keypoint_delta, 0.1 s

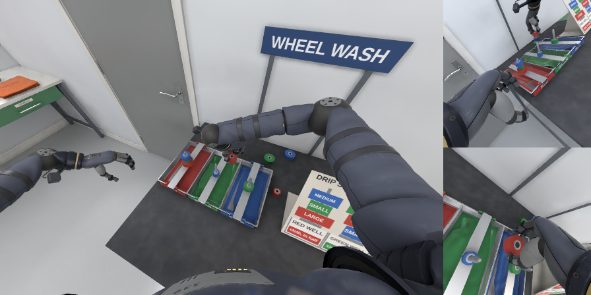R 46 545 402, 11 98 -15, 62 5 78, 39, tips 15 19 124, 24 74 126, 6 73 125, -10 43 56, -22 41 50. L -402 548 325, 35 93 -6, -75 25 -61, 60, tips 15 -9 124, 21 -84 125, 4 -84 125, -13 -84 122, -27 -86 109. Base. Head -8 50. Camera 715, 0 77 64, 100 0 0

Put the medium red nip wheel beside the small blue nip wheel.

R462499492514501510490500491t501512498i499493499m500495499r500500500l500500500 L500500500504499503497501497t500500500i500500500m500500500r500501500l500501501 B500500500
